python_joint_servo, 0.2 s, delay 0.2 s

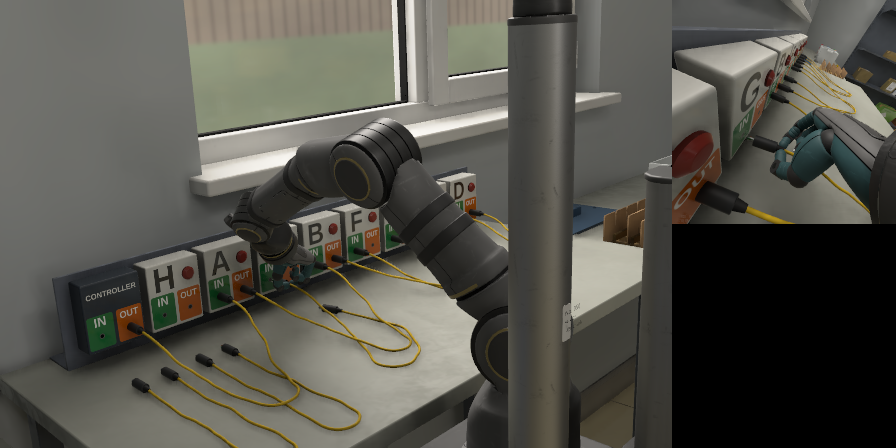R joints -25 35 -29 87 -33 50 127, 590 -87 48, 41 -5 -91, -12 -99 0, 0, tips 13 30 91, 16 44 92, 6 38 52. Torso joints 449. Base. Camera -392 691 487, 71 -65 -25, -68 -73 -6
arm.servo_j([-0.433, 0.611, -0.503, 1.518, -0.568, 0.881, 2.212])
arm.gripper.move(0.000)
arm.move_thumb(0.013, 0.030, 0.091)
arm.move_index(0.016, 0.044, 0.092)
arm.move_middle(0.006, 0.038, 0.052)
torso.move(0.449)
base.move(0.000, 0.000, 0.000)

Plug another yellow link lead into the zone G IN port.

arm.servo_j([-0.412, 0.650, -0.490, 1.454, -0.547, 0.899, 2.191])
arm.move_thumb(0.015, 0.036, 0.088)
arm.move_index(0.017, 0.039, 0.089)
